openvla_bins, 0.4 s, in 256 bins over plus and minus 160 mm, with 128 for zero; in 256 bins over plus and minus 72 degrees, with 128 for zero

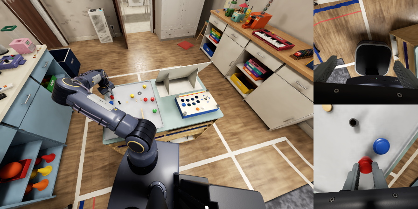R -383 -73 882, 0 55 83, -67 62 -41, 23. L -466 331 233, 0 55 83, 12 -83 55, 110. Base. Head -83 57. Camera 754, 0 -55 -83

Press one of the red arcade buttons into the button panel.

183 124 101 128 128 128 1 128 128 128 128 128 128 255 128 128 128 128 128
